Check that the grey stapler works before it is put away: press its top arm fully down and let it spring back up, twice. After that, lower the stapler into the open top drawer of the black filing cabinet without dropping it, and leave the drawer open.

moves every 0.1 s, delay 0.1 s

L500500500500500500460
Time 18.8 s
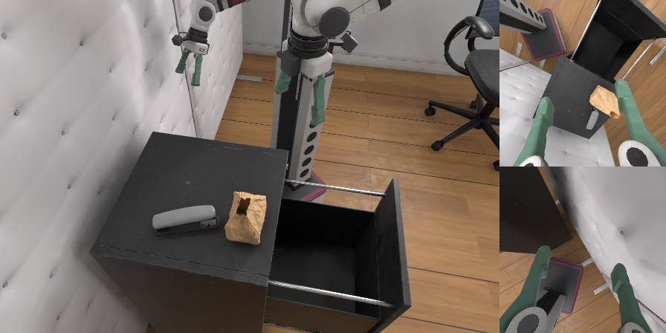C551 R447678490469588463441513580100e510617547 L526615381500600500556500417100e577530384

L498501499500496502460e503508500
L494504498501489505460
L489507495502481508500
L484510493503473511460
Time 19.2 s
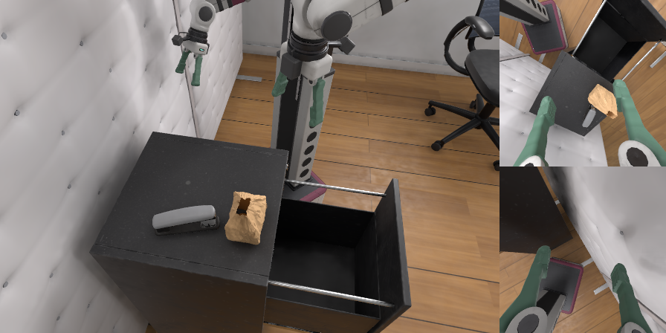C551 R447678490469588463441513580100e510617547 L523617380493600501569505428087e580535384

L480511492504469512460
L479512492505468512460
L478512491505467511460
L477512491506467511460
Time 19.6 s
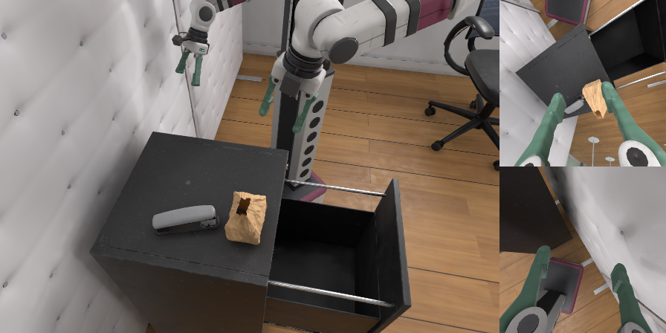C551 R447678490469588463441513580100e510617547 L514622377475597500592524469052e585554385

L476513490507468511460
L477513489507468511460
L477513489507468511466
L476513488508468510500
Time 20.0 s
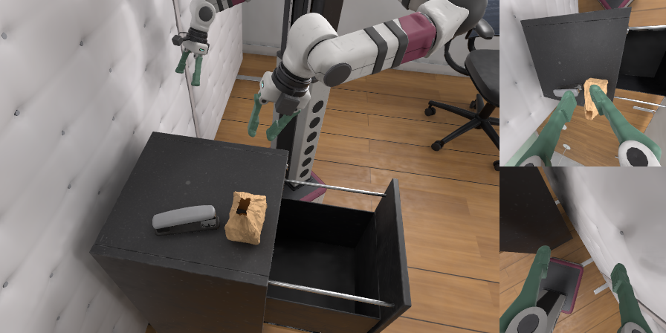C551 R447678490469588463441513580100e510617547 L504628372461592495590540519016e584571387

L476513488509468510500
L476513488509468510500
L476513488509468510500
L477513488509468510500
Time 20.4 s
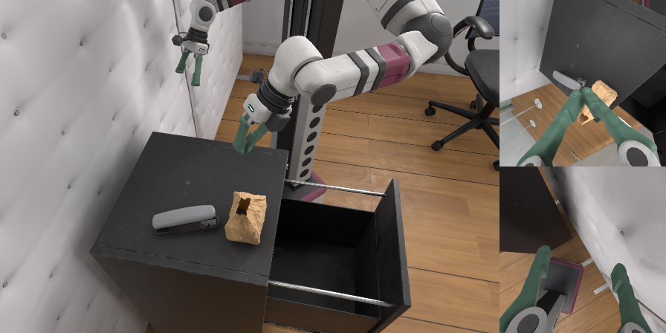C551 R447678490469588463441513580100e510617547 L493634367452586487563545563000e577586390

L477514487510468511500
L477513487510468511500
L477513487510468511500
L477514487510469511500
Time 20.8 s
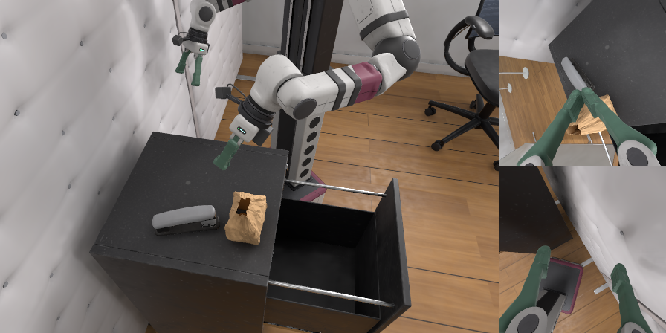C551 R447678490469588463441513580100e510617547 L483640361447581475517539590000e568597394

L480515486510469511500
L483515486510468511500
L486516486511468510500
L490517485510469510500
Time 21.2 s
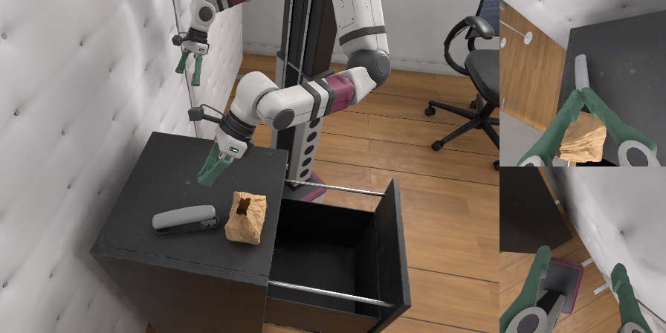C551 R447678490469588463441513580100e510617547 L475647355449578463468522592000e558605398

L495519485509469510500
L500520485509470510500
L503517487507475509500
L505513491505482506500
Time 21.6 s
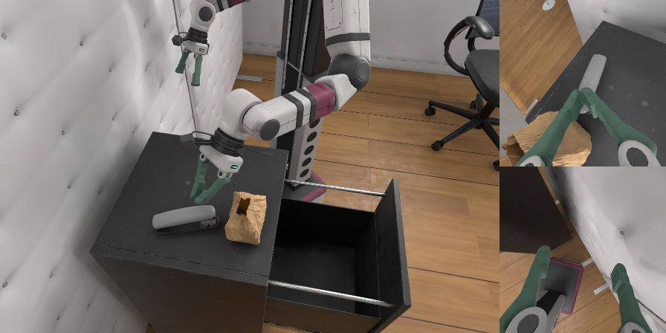C551 R447678490469588463441513580100e510617547 L474655349456577453430503571000e552608400

L504507495502490503500
L502503498501496501500
L501500500500499500500
hold
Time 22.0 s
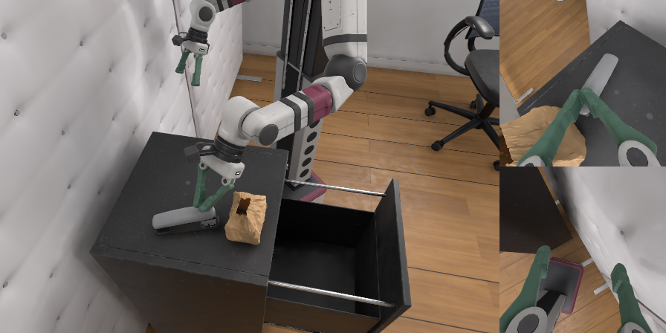C551 R447678490469588463441513580100e510617547 L475657347459577451423500564000e551609401

L500500500
L501503499
L502507498500501500500
L502511498
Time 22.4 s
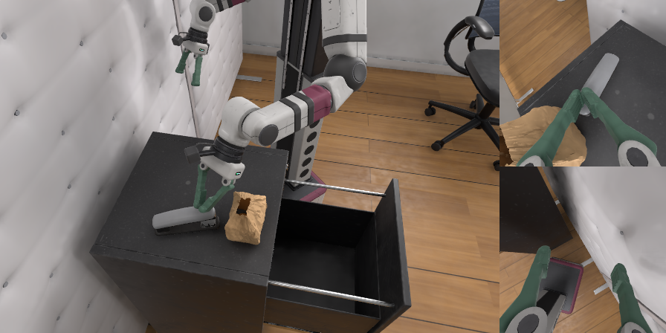C551 R447678490469588463441513580100e510617547 L475659347458577451424500565000e551609401

L501514500500501500500
L500514500
L500515500
L499511500
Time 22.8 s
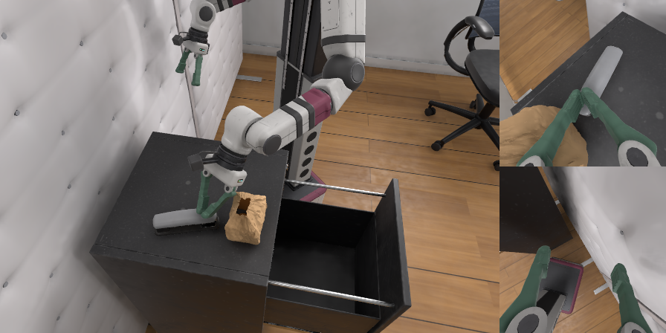C551 R447678490469587463441513580100e510617547 L476664347458576451424500565000e550610402

L499508500
L499503500
L499494500
L498486500
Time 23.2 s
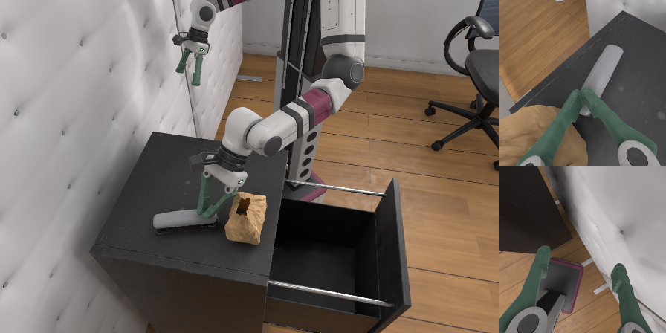C551 R447679490469588463441513580100e510617547 L475663347458576451424500565000e551610402

L500482500
L501486500
L501493500
L500502499
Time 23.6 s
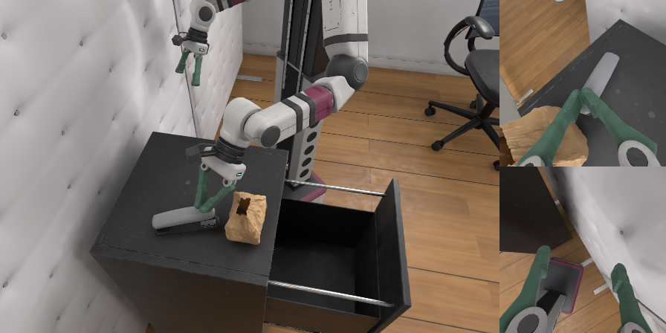C551 R447678490469588463441513580100e510617547 L475657347458577451424500565000e552609400

L499511499
L499515500
L500514500
L500513500
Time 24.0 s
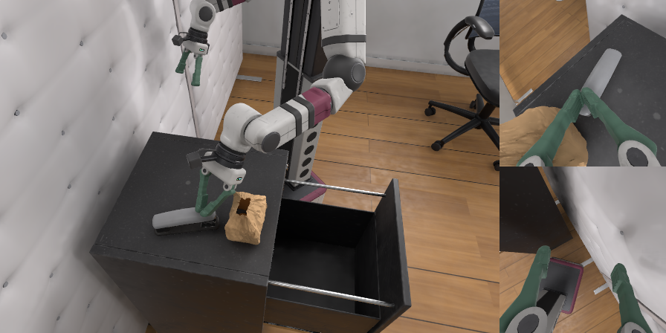C551 R447678490469588463441513580100e510617547 L475662347458576451424500565000e551610402

L500512500
L499509500
hold
L499502500
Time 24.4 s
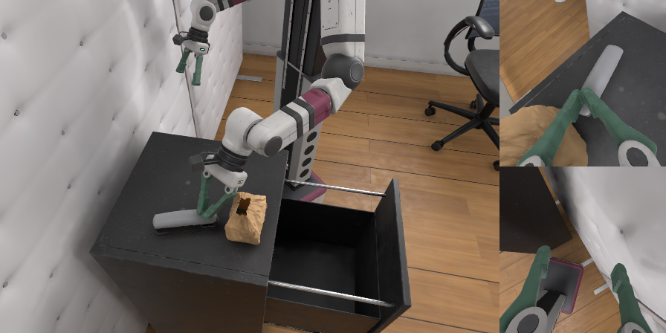C551 R447678490469587463441513580100e510617547 L476664347457576450424500565000e550610402

L499493500501500499540
L499484499501500499540
L500480500500500499540
L501485500500500500540
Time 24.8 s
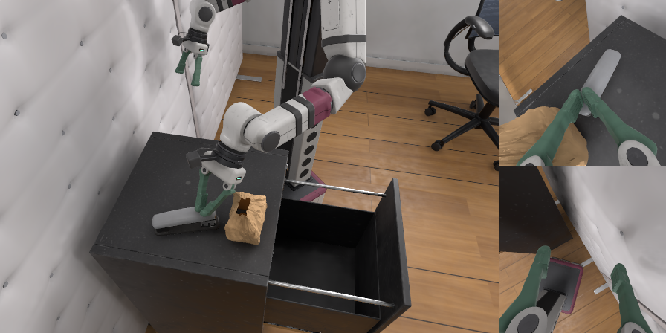C551 R447679490469588463441513580100e510617547 L475658347458577451424501566007e552609401

L501493500500500500540
L500498500500500500540
L499500500500500500540
L499500500500500500540
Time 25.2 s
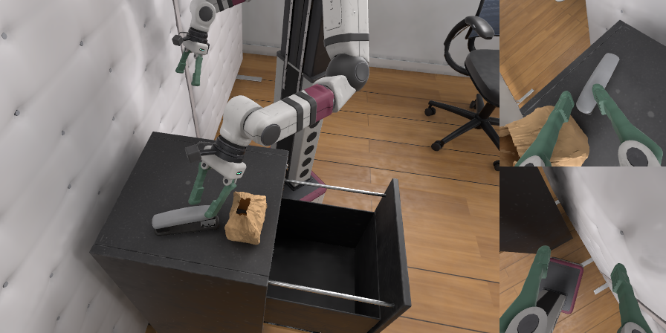C551 R447678490469588463441513580100e510617547 L475657347458577451424500565043e552608400

L500500500500500500538
hold
hold
hold
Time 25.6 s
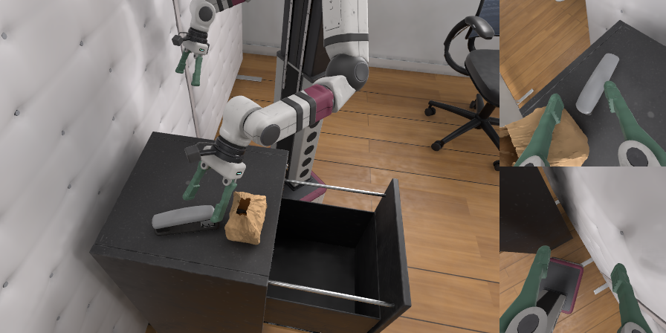C551 R447678490469588463441513580100e510617547 L475657347458577451424500565079e552608400

L499500500
L493502500
L487506501
L490513501
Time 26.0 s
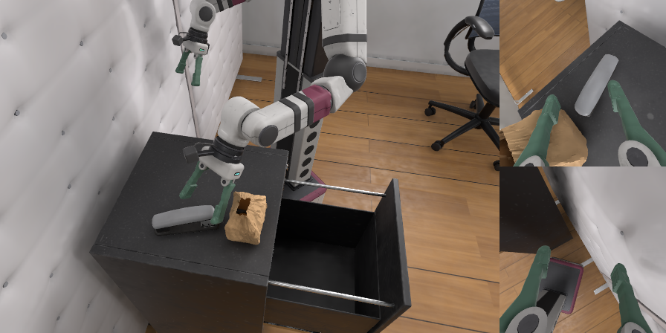C551 R447678490469588463441513580100e510617547 L473658347458577451424500565081e549609400

L496518501499499501500
L500515501
L501510502500501500492
L500504510500507500500
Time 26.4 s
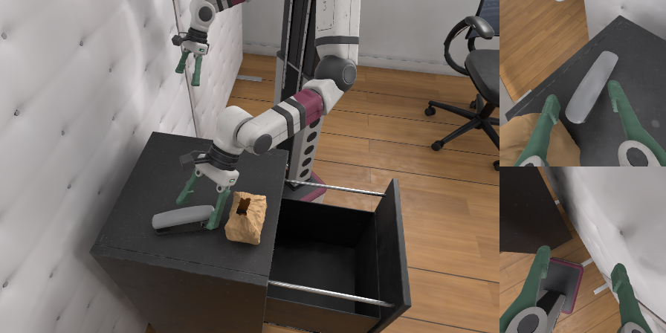C551 R447678490469588463441513580100e510617547 L472664347458576451424500565081e547611403

L500500519500512500484
L502499522500515500500
L503499519500515500482
L503499516500515500500
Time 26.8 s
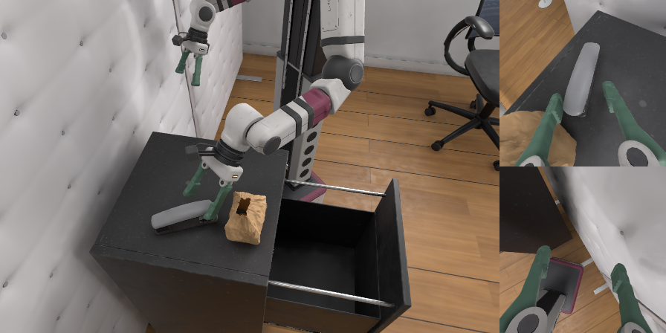C551 R447678490469588463441513580100e510617547 L472664355449576460439501579057e553612405

L503500514501514500500
L502500509501509500500
hold
hold
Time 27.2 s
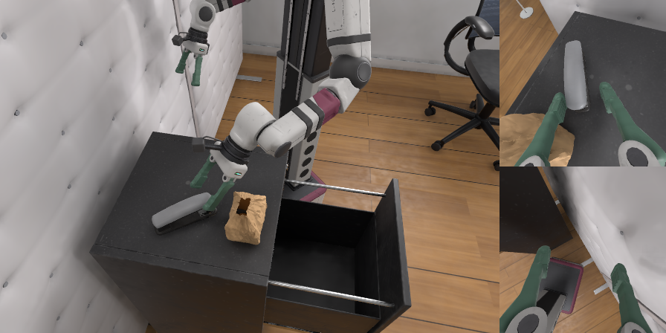C551 R447678490469588463441513580100e510617547 L473664359444577468451500587056e556612406

hold
L500500498500502500500
L500500496500503500460
L500499496500502501460
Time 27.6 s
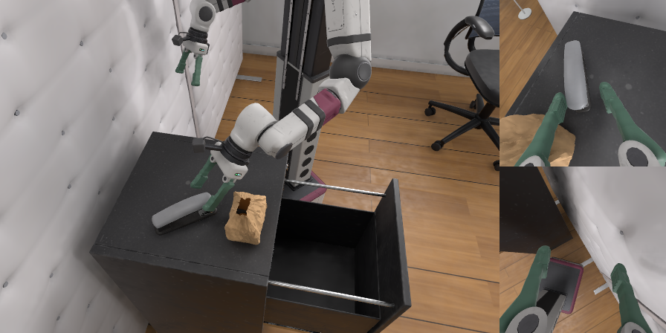C551 R447678490469588463441513580100e510617547 L473664359443577470453500588056e555611405

L500500498500500500460
hold
L500499501500500500460
L500499501500500500460
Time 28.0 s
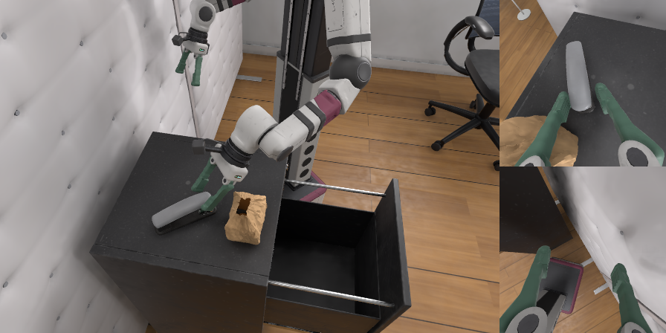C551 R447678490469588463441513580100e510617547 L473664358443577470453500588034e555611405

L500500500500500500466
hold
hold
hold
